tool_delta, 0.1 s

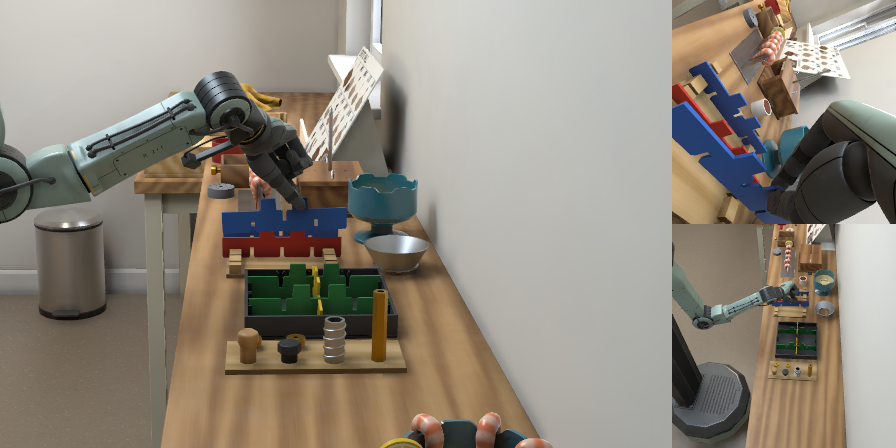R -56 458 1785, 53 84 13, 1 -16 99, 0, tips 19 46 148, 22 63 150, 8 53 78, -14 50 71. Camera 591, 0 27 96, 100 -2 0

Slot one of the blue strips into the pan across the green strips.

R498500497500500500500t502511496i502488496m500501498r500500498
